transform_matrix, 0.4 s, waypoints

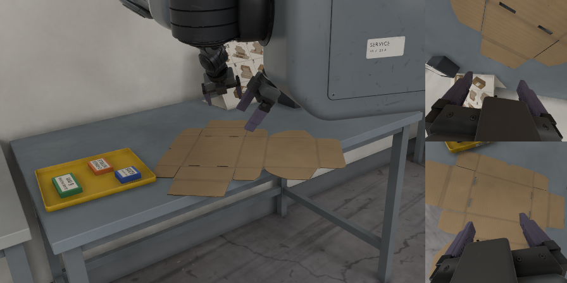R 496 93 905, 24 50 -83, 96 0 28, 94. L 733 115 900, 60 -22 -77, 15 97 -17, 94. Base. Camera -559 322 1264, 92 -11 -37, -14 -99 -6
right matrix: -0.142 0.961 0.238 0.496 0.864 0.003 0.503 0.093 0.483 0.277 -0.831 0.905; gripper: 0.094
left matrix: -0.788 0.149 0.598 0.733 0.015 0.975 -0.224 0.115 -0.616 -0.167 -0.770 0.900; gripper: 0.094
base: 0.000 0.000 0.000

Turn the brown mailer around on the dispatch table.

right matrix: -0.142 0.961 0.238 0.495 0.864 0.003 0.503 0.093 0.482 0.277 -0.831 0.874
left matrix: -0.788 0.149 0.598 0.733 0.015 0.975 -0.223 0.115 -0.616 -0.167 -0.770 0.869
